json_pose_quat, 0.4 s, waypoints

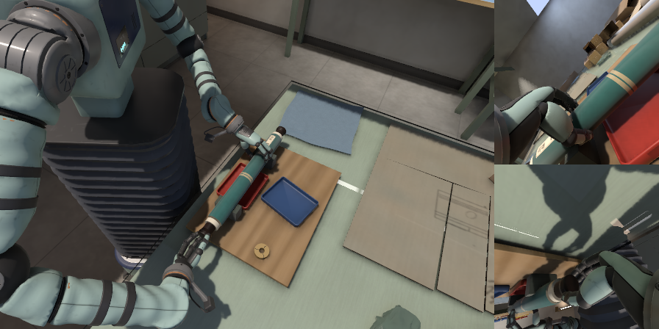R 242 -307 64, 50 87 0, -59 34 -74, 28, tips 12 18 105, 18 59 105, 3 58 105. L 393 -43 71, 37 -20 -91, -79 45 -42, 39, tips 12 -13 104, 17 -64 105, 3 -65 105. Base. Camera 336 -618 753, 2 63 -78, 100 1 3
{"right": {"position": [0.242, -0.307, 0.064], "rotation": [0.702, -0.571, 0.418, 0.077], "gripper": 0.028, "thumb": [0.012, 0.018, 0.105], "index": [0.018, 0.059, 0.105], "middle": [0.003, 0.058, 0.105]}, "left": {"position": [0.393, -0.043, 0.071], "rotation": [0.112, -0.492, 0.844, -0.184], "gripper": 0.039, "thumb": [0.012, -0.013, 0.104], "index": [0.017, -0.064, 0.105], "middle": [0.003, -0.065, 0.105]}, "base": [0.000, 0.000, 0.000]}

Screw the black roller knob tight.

{"right": {"position": [0.243, -0.306, 0.064], "rotation": [0.706, -0.638, 0.302, -0.055], "gripper": 0.032, "thumb": [0.012, 0.016, 0.105], "index": [0.018, 0.062, 0.105], "middle": [0.003, 0.062, 0.105]}, "left": {"rotation": [0.112, -0.492, 0.844, -0.185], "gripper": 0.024, "thumb": [0.016, -0.053, 0.089], "index": [0.017, -0.038, 0.097], "middle": [0.004, -0.051, 0.101]}}
